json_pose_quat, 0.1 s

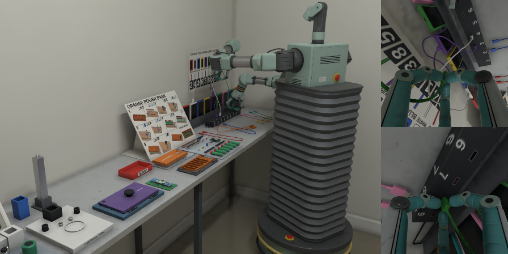R 679 58 45, 35 17 -92, 82 42 39, 19, tips 0 -15 132, 17 7 133, -17 7 133. L 623 218 279, 39 17 -91, -80 -42 -42, 7, tips 0 9 133, 12 -5 133, -11 -5 133. Base. Camera -1354 1568 679, 83 -48 -29, -50 -87 0
{"right": {"position": [0.679, 0.058, 0.045], "rotation": [0.107, 0.512, 0.836, 0.165], "gripper": 0.019, "thumb": [0.000, -0.015, 0.132], "index": [0.017, 0.007, 0.133], "middle": [-0.017, 0.007, 0.133]}, "left": {"position": [0.623, 0.218, 0.279], "rotation": [0.178, -0.834, 0.508, -0.123], "gripper": 0.007, "thumb": [0.000, 0.009, 0.133], "index": [0.012, -0.005, 0.133], "middle": [-0.011, -0.005, 0.133]}, "base": [0.000, 0.000, 0.000]}

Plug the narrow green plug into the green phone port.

{"right": {"position": [0.678, 0.058, 0.050], "gripper": 0.026, "thumb": [0.000, -0.021, 0.132], "index": [0.019, 0.010, 0.132], "middle": [-0.019, 0.010, 0.132]}, "left": {"gripper": 0.010, "thumb": [0.000, -0.008, 0.118], "index": [-0.014, 0.008, 0.109], "middle": [0.015, 0.008, 0.109]}}
